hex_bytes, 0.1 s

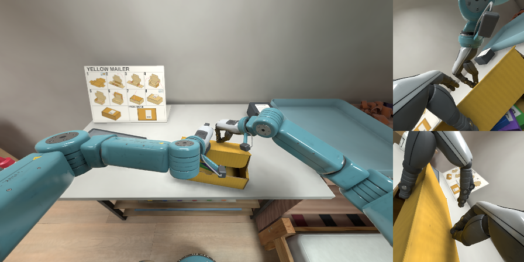R 99 406 393, -14 98 15, -67 -21 71, 0, tips 12 43 123, 21 47 124, 4 50 125. L 38 371 334, 11 92 38, -26 40 -88, 94, tips 15 9 124, 21 -100 126, 4 -101 125. Base. Head 0 42. Camera 1429, 0 67 74, 100 0 0

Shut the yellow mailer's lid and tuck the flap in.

800800800800800800FFF8008008007FF82680D8008008008008008008008008000C7800800800800800800800800800800800800800800
